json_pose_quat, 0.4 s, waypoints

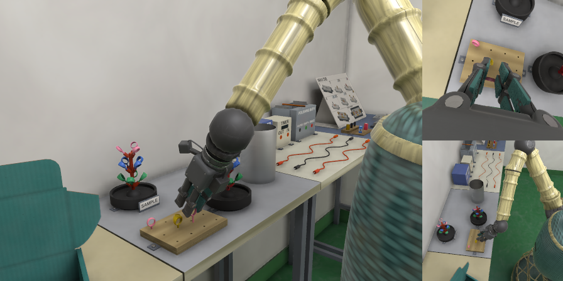R 577 -28 912, 56 -4 -83, -7 -100 0, 22. Camera 41 515 1261, 63 -73 -26, -76 -65 -2
{"arm": {"position": [0.577, -0.028, 0.912], "rotation": [0.010, 0.955, -0.035, 0.293], "gripper": 0.022}}

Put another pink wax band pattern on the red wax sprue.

{"arm": {"position": [0.601, -0.150, 1.013], "rotation": [0.033, 0.964, -0.203, 0.171], "gripper": 0.020}}
